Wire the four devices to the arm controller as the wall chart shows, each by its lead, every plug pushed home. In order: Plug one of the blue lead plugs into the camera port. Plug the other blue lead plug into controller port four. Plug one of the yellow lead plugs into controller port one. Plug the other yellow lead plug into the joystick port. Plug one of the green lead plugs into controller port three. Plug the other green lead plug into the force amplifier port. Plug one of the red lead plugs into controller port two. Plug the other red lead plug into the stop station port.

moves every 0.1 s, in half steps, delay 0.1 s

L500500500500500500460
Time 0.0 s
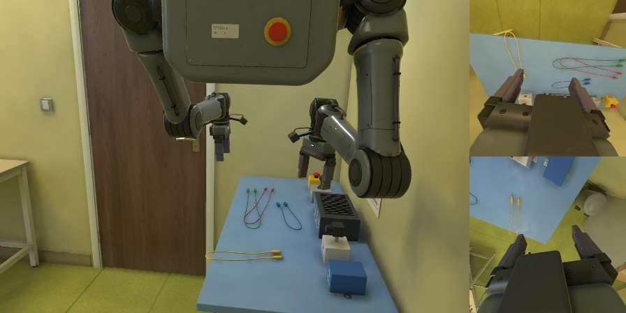C515 R560587506494600502548504412094e570550416 L490593596507600504522494597094e463542506

R502494508504500501500 L493494500502500501460
R502484518513500499500 L480486498504498501460
R505476532524502500500 L461480497509498501500
R510470546534502499500 L445478496514496505500
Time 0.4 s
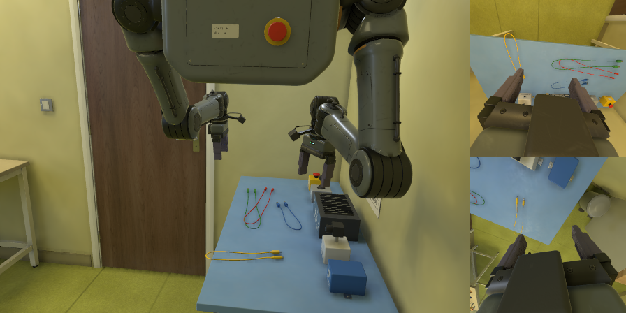C515 R561583511495599515547516413094e570549415 L484590596506599510520489597074e461544504

R510464560544502499500 L426474495517496507460
R512456574553504500500 L411468495520494506460
R513452580558504501500 L402466494523494506466
R512450581559504499500 L400466494524494507500
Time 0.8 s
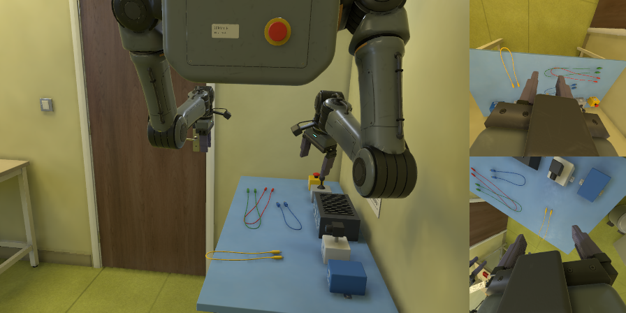C515 R564575525496588547546544423094e567547411 L467584595502597524517477596024e450549495

R515448581562504499500e433486481 L401466495524494507500
R516446579562504499500e449488486 L402466494524494507500
R514448575560504500500e485494494 L402466494524494507500
R516446576562502499500 L402466494525494505500
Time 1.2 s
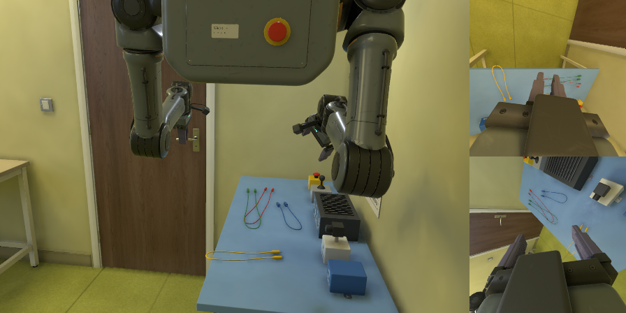C515 R567564542499559581544573448094e559546409 L445576594496591541515460590018e442552485

R514444575562502499500 L409470495523494506500
R513444572559504499500 L420474496518496505500
R513450565554504499500 L439478497515496503500
R510456556549502500500 L456484497511496502500
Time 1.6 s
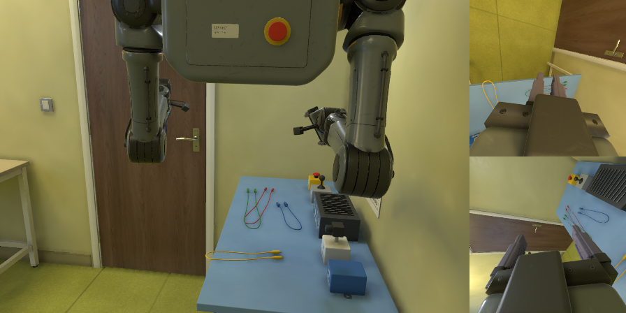C515 R571551559502515599545588486094e560548414 L427570593491583555513446583018e444554479

R508466542539502500500 L472492498508498503500
R507474532529502500500
R505484518517502500500 L498500499
hold
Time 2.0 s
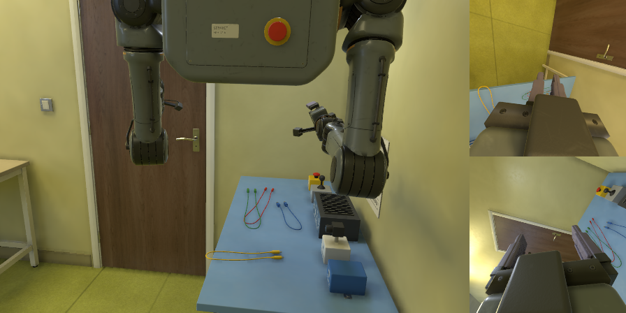C515 R572546565503497600545589502094e561551420 L425569593490582557513444582018e445554477

hold
hold
hold
B500501498
B500503493
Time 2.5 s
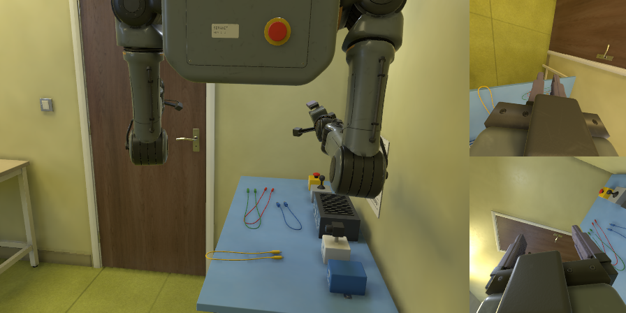C515 R572546565503497600545589502094e560551420 L425569593490582557513445582018e444554478

B499507487
B499511480
B499514473
B499517466
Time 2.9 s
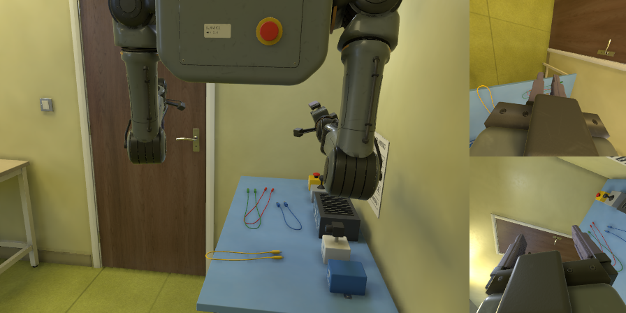C515 R575546561509497600545589499094e554551417 L429569598493582557518445581018e442554481

B498521460
B498524454
B499526449
B499529444
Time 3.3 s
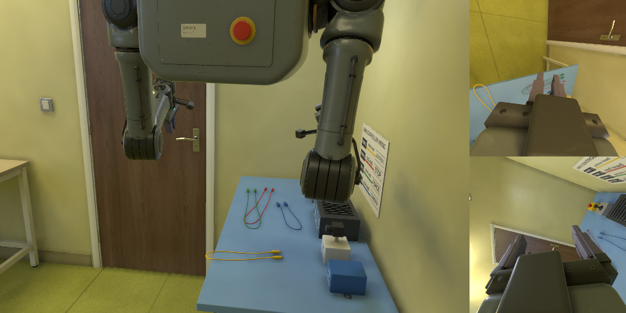C515 R581546550525497597545589492094e540551411 L443569609503582557531445577018e437554491

B498531439
B498534434
R502500501 B499536430
B499538427
